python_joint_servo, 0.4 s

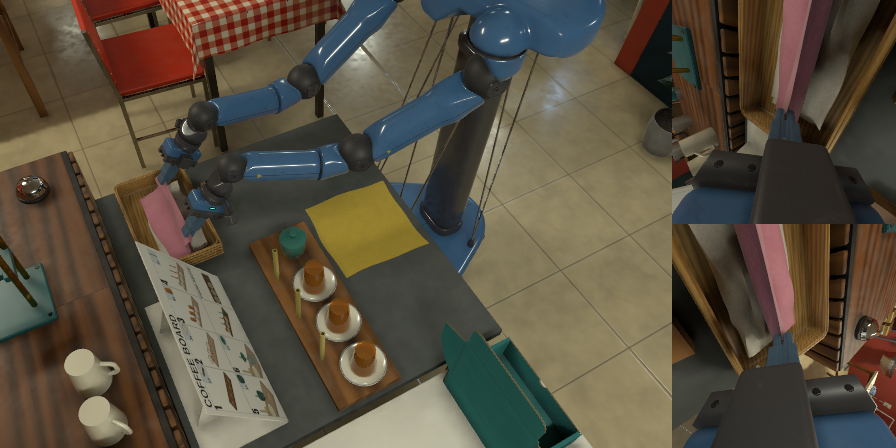R joints -9 50 54 -6 -65 -81, 832 -121 871, 63 0 -78, 78 0 63, 2. L joints -13 52 49 -9 -64 -76, 832 75 871, 63 0 -78, -78 0 -63, 2. Torso joints 546. Base. Camera 949 1028 2130, -30 -51 -81, -88 47 3
right.servo_j([-0.152, 0.873, 0.941, -0.102, -1.143, -1.413])
right.gripper.move(0.002)
left.servo_j([-0.227, 0.912, 0.863, -0.159, -1.114, -1.319])
left.gripper.move(0.002)
torso.move(0.546)
base.move(0.000, 0.000, 0.000)

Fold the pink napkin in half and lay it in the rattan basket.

right.servo_j([-0.151, 0.879, 0.924, -0.084, -1.227, -1.420])
right.gripper.move(0.000)
left.servo_j([-0.226, 0.918, 0.849, -0.131, -1.202, -1.330])
left.gripper.move(0.000)
